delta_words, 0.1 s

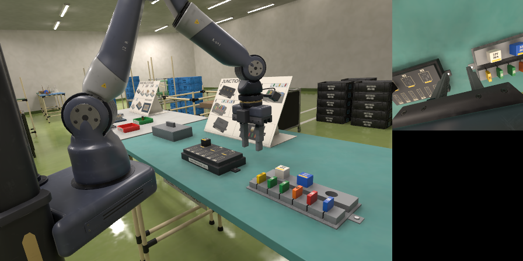R 148 232 661, 0 100 1, 59 1 -81, 42. Base. Camera 1173, -2 25 97, 100 9 0

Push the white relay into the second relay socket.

R right 31 down 3 near 42 tipaway 0 B500500500
